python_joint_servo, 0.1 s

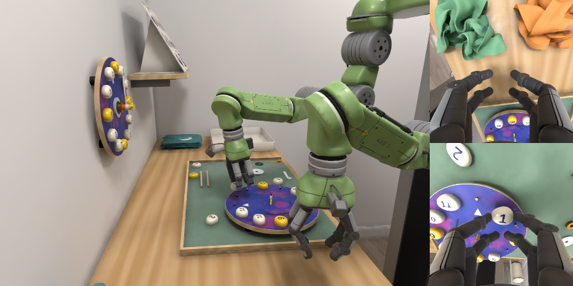R joints -20 11 68 22 125 143 -136, 519 -28 86, -17 -3 -99, 17 -99 0, 34, tips 18 -22 147, 18 27 147, -18 12 144, -18 -11 144. L joints 22 -27 88 56 112 157 -100, 431 340 122, 0 0 -100, 98 -18 0, 29, tips 19 23 147, 18 -23 146, -18 -23 146, -18 22 146. Torso joints 688. Base. Camera 643 784 463, -5 -96 -29, -100 6 -2
right.servo_j([-0.353, 0.191, 1.192, 0.377, 2.187, 2.498, -2.366])
right.gripper.move(0.034)
right.move_thumb(0.018, -0.022, 0.147)
right.move_index(0.018, 0.027, 0.147)
right.move_middle(-0.018, 0.012, 0.144)
right.move_ring(-0.018, -0.011, 0.144)
left.servo_j([0.385, -0.475, 1.529, 0.976, 1.952, 2.748, -1.754])
left.gripper.move(0.029)
left.move_thumb(0.019, 0.023, 0.147)
left.move_index(0.018, -0.023, 0.146)
left.move_middle(-0.018, -0.023, 0.146)
left.move_ring(-0.018, 0.022, 0.146)
torso.move(0.688)
base.move(0.000, 0.000, 0.000)

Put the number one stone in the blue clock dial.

right.servo_j([-0.355, 0.183, 1.170, 0.399, 2.208, 2.473, -2.358])
right.gripper.move(0.019)
right.move_thumb(0.018, -0.016, 0.145)
right.move_index(0.018, 0.016, 0.144)
right.move_middle(-0.018, 0.011, 0.144)
left.servo_j([0.385, -0.476, 1.530, 0.976, 1.953, 2.749, -1.754])
left.move_thumb(0.019, 0.022, 0.146)
left.move_index(0.018, -0.023, 0.147)
left.move_middle(-0.018, -0.023, 0.147)
